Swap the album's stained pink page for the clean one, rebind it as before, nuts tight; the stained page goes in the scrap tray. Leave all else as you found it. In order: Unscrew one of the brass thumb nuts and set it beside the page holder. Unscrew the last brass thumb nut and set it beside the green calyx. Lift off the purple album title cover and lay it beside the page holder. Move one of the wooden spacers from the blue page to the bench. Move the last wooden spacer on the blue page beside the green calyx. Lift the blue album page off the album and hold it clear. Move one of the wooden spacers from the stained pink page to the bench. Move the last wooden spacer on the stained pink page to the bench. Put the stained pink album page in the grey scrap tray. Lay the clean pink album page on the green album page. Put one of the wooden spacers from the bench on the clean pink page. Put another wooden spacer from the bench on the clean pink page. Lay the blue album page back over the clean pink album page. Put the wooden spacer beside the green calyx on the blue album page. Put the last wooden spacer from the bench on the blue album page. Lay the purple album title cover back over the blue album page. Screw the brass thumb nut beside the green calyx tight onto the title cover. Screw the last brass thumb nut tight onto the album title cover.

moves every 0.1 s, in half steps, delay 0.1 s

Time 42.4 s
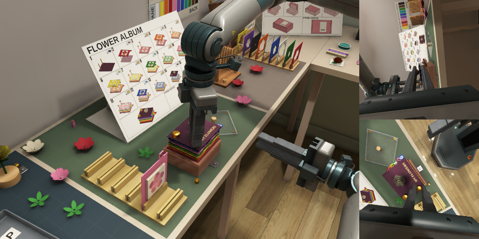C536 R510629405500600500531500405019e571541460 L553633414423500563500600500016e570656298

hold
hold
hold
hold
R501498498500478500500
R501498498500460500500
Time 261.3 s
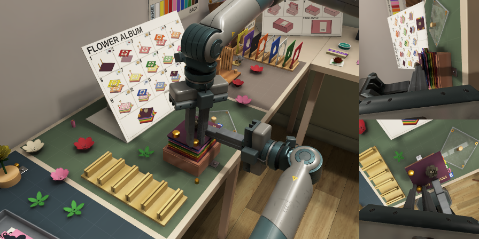C536 R510631405500600499596500528019e571540461 L517629418422511561510599494000e528644307

R500500500500620500500
R500500500500594500500e498492496
R500500500500560500500
hold
hold
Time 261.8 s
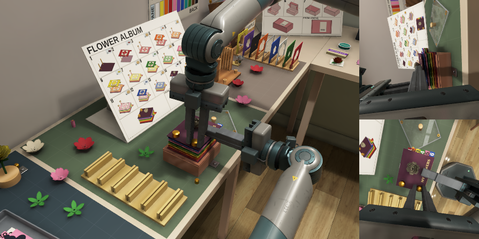C536 R510631405499600500588500452019e571538460 L517629418422511561510599494000e528644307

hold
hold
R500498500500500500510
R500498500500500500508
hold
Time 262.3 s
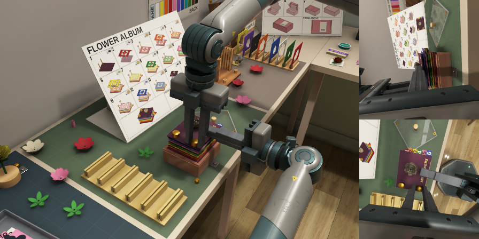C536 R510631405499600500586500448029e570538460 L517629418422511561510599494000e528644307

hold
R501500498500496500500
R503500499500478500500
R503500499500452500500
R501498498500418500500
R501498498500390500500
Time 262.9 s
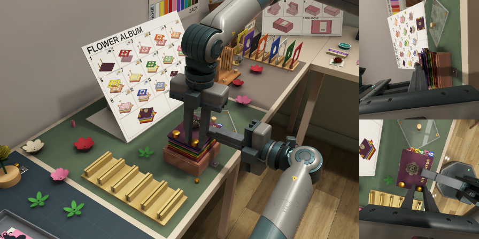C536 R510631406500600499590500457027e571538460 L517629418422511561510599494000e528644307

R501498498500370500500
R501500498500362500500e501510503
R501500498499358502500
R501500498499358502500
R501500498499358502500
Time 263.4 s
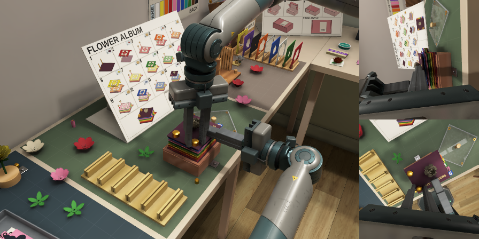C536 R510631405500600499592500540027e571540461 L517629418422511561510599494000e528643307

R501498498502358501500e498508499
R501498498502360501500
R501498498502358501500
R500498500500358500500e500502500
R502500501500358500500
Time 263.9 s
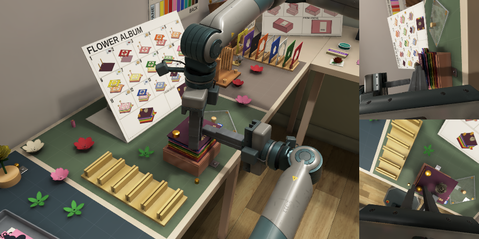C536 R510631405500600500516500599027e571542461 L517629418422511561510599494000e528644307

R502500501500360500500
R501498498500360500500
R501498498500358500500
R501498498500362500500
R501500498500380500500
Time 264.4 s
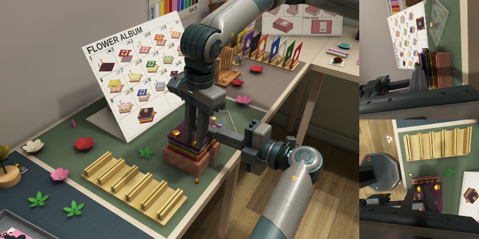C536 R510631405501600500426500568027e571543461 L517629418422511561510599494000e528644307

R500500500500406500500e500500500
R500498500500440500500
R500498500
hold
hold
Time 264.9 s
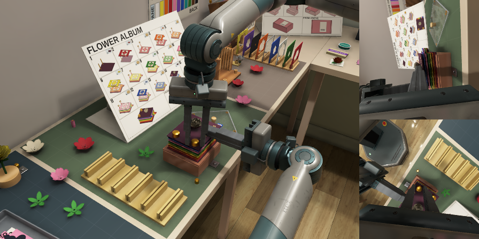C536 R510631406500600500401500512027e571543461 L517629418422511561510599494000e528644307

hold
R501500498500500500485
hold
hold
hold
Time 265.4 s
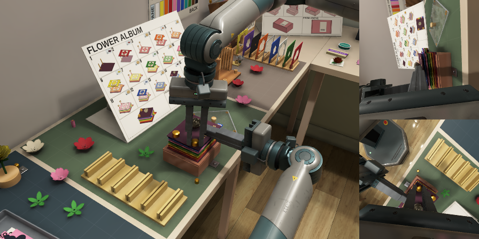C536 R510631405501600500401501511019e571543461 L517629418422511561510599494000e528644307

R501498498500504500500
R501498498500522500500
R501498498500548500500
R501498498500582500500
R501500498500612500500
R501500498500630500500
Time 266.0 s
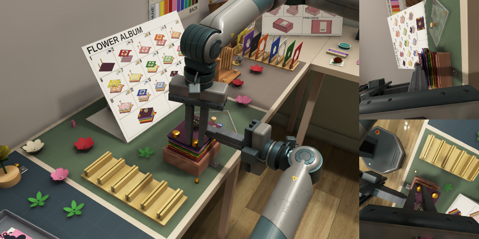C536 R510631405501600500412501547019e571543461 L517629418422511561510599494000e528644307

R501498498500638500500e500498500
R501498498500640500500
R501500498500642500500e500494500
R501500498500642500500
R501498498500460500500 L501498498500500500500
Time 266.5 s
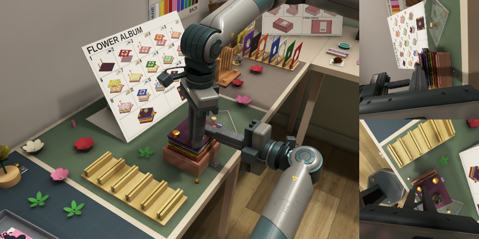C536 R510631405500600500488500599020e571542461 L517629418422511561510599494000e528643307

R501498498500416500500
hold
R501498498500424500504
hold
R501498498500500500500 L501502498
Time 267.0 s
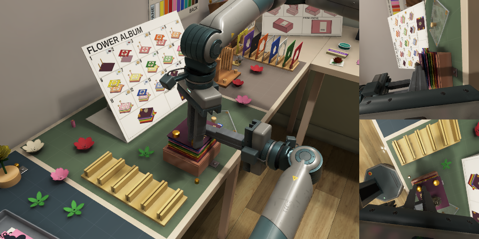C536 R510631405500600500454500589019e571543461 L517629418422511561509599494000e528643307

R501498498500518500500 L501504498
R501498498500538500500 L501506498
R501498498500558500500 L501508498
R501498498500572500500
R501498498500580500500
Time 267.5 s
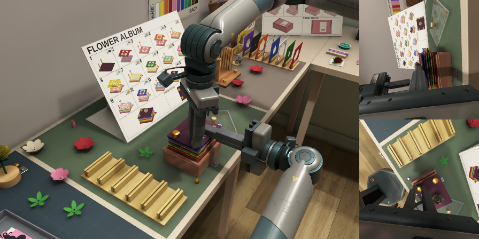C536 R510631405500600500474500597019e571543461 L517629418422510561509599495000e528643307

R501498498500574500500
R501498498500562500500e496496495
R501498498500544500500
hold
hold
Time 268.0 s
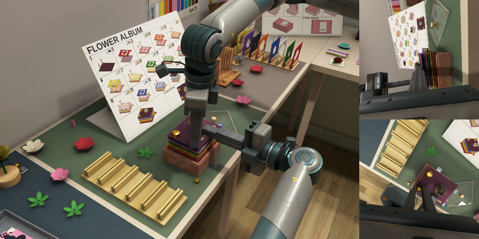C536 R510631405500600500520500598019e571542461 L517629418421510561509599495000e528644307

hold
hold
R503498499501522498500
R503498499501546498500
R501498498501582498500
R501498498501608498500
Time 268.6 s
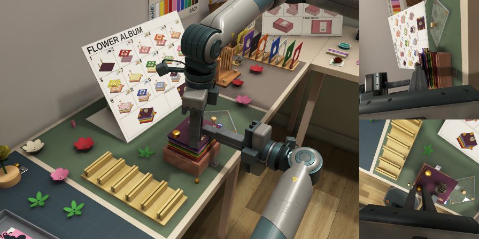C536 R510631405500600500535500594019e571542461 L517629418421510561509599495000e528644307

R501498498501624498500e496494495
R501498498501632498500
R503498499501634498500
R500498500500480500500 L501498498500500500500
hold
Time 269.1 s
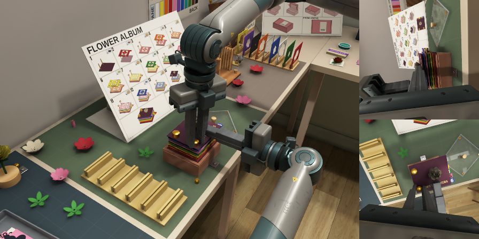C536 R510631405501600499593500536020e571541461 L517629418422510561509599495000e528644307

hold
hold
hold
R500498500500508500500 L501504498
R500498500500526500500 L501506498
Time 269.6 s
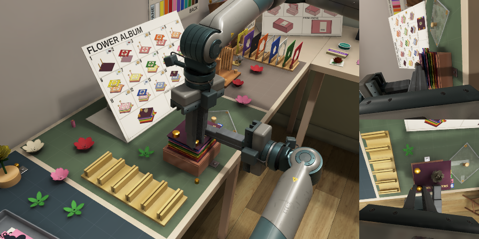C536 R510631405501600499575500566019e571542461 L517629418421510561509600495000e528644307

R500498500500550500500 L501508498
R500498500502566501500 L501510498
R500498500502578501500
R500498500502580501500e496492495
R500498500502570501500
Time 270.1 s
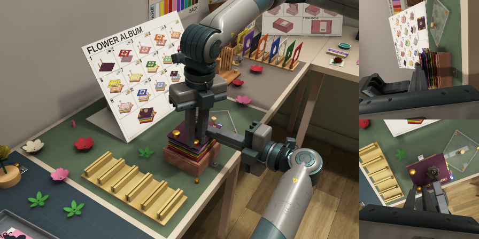C536 R510631405501600499592500539019e571542461 L517629418421509561508600496000e528644306

R502498501503554499500
R503498499500536500500
hold
hold
hold
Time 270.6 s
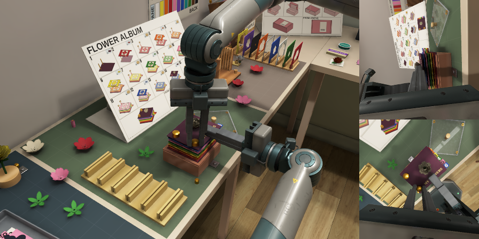C536 R510631405500600500600500504019e571541461 L517629418421508561508600496000e528644306

hold
R501498498501502498510
hold
hold
R500500500
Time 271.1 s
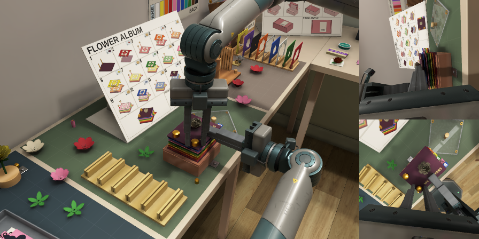C536 R510631405501600500600499503029e570541460 L517629418421508561508600496000e528644306

R502498501
R502486501 L500502500496500495500
R503468499 L501496498492500493510
R501436498 L507484495488498489507
R500408500 L520480486485498487505
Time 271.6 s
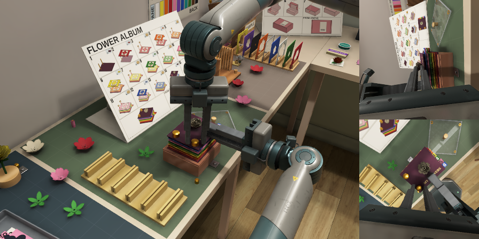C536 R510628405501600500600499503029e570540460 L517628418422511561509599495007e528644307

R502386501 L544470472488498489500
R503380502 L566468457494500494517e531512513
R504400500 L584472447e551524499
R504428500500500500500 L588474442500500500509e576534488
R503460499 L585476445e596540481
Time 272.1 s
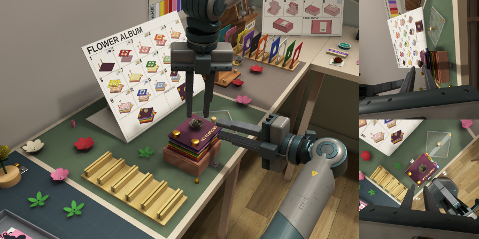C536 R511607406501600500600499503029e574528461 L527623412422519560515598488035e533646310

L578478448500498500503e607540474
L563482458e588530479
L546486469
L524490482
hold
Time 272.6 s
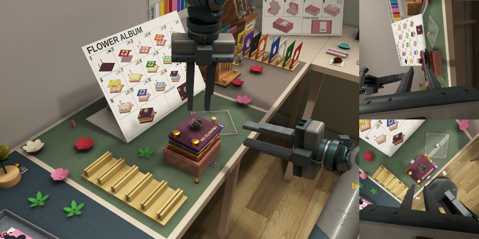C536 R511604406501600500600499503029e574525461 L541620403422519559515598488038e552653306

hold
hold
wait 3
R500498496
hold
hold
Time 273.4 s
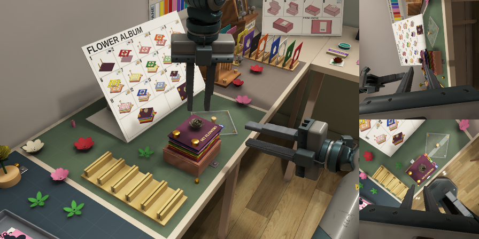C536 R511604406501600500600499503029e574525461 L541620403422519559515598488038e553653305

hold
hold
hold
hold
hold
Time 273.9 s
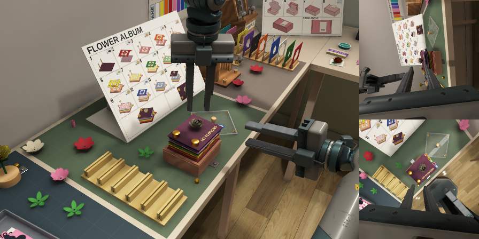C536 R511604406501600500600499503029e574525460 L541620403422519559515598488038e553653305

hold
hold
hold
hold
hold
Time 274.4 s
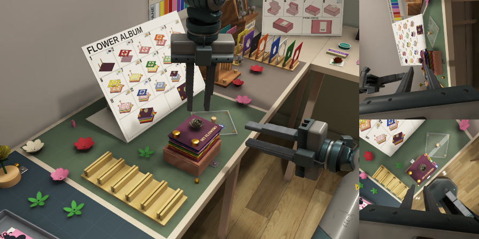C536 R511604406501600500600499503029e574525460 L541620403422519559515598488038e553653305

done
